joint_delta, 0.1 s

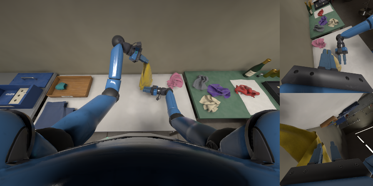R joints 5 19 52 84 -78 -88, 574 -44 182, 25 95 -17, -90 30 33, 28. L joints -9 44 82 52 -105 93, 631 -46 468, 1 -77 -63, -86 32 -40, 2. Torso joints 827. Base. Head 0 60. Camera 97 0 936, 50 0 -87, 0 -100 0

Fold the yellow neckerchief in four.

R500513459504504472500 L499491494496509489501 T512 B500500500
